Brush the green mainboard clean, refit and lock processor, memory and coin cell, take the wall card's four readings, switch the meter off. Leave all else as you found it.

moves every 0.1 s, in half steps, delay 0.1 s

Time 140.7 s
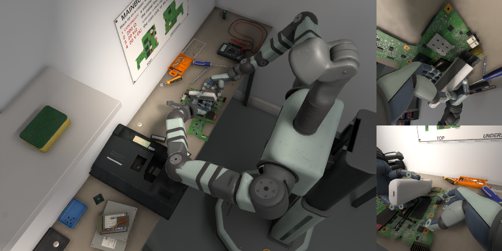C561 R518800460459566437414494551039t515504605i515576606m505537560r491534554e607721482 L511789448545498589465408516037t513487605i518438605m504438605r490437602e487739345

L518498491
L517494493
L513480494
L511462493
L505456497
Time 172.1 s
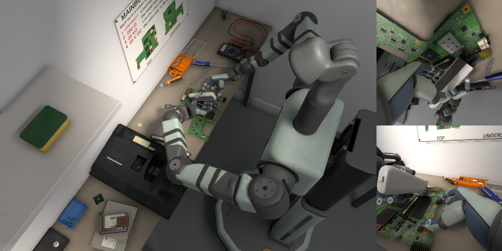C561 R518800460459566437414494551040t515504605i515576606m505537560r491534554e607721482 L511786446542499591451415521037t513487605i518438605m504438605r490438602e488742343

L505454497e493490496
L498460499
L471476501
L443492505
L431506506
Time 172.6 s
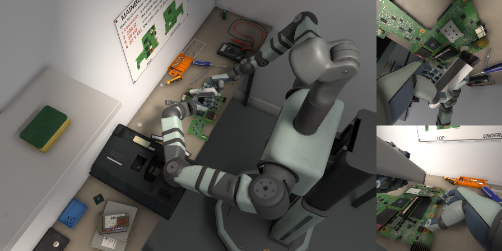C561 R518800460459566437414494551040t515504605i515576606m505537560r491534554e607721482 L510777445542499591451415522037t513487605i518438605m504438605r490438602e486739341

L434516507t502475494i499512497m499507498r500503500
L457526503
L485532500
L503530497
L511522493t501474494i500514497r500504499
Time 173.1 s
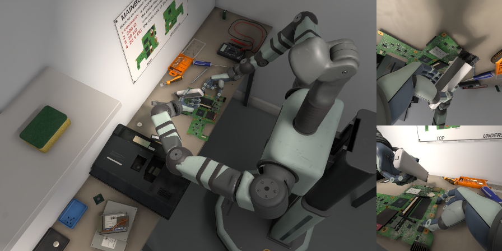C561 R518800460459566437414494551040t515504605i515576606m505537560r491534554e607721482 L497782447542499591451415522037t514487605i517438605m503438605r489438603e488735349

L516512491
L518504491
L520502489
L520504489t501475494i500513497r501503499
L518504491
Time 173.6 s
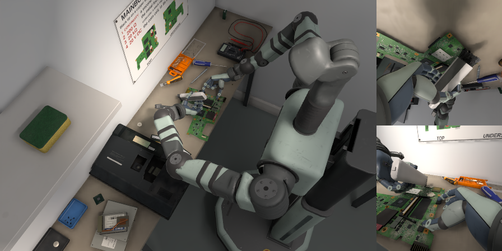C561 R518800460459566437414494551040t515504605i515576606m505537560r491534554e607721482 L501786445542499591451415521037t513487605i517438605m503438605r489438602e488738346

L518500491
L520500490
L518496489
L514480492t501476495i500512497m501507498r500503500
L511462495
